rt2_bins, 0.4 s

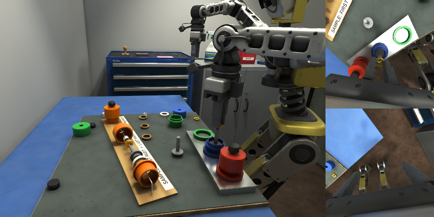R 391 -157 1045, 0 0 -100, 0 -100 0, 110. L 225 411 946, 0 0 -100, -38 -92 0, 20. Base. Camera 218 941 1170, 28 -89 -35, -95 -30 3

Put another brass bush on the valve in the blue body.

0 128 128 128 128 128 128 0 128 128 111 128 128 128 221 128 128 128
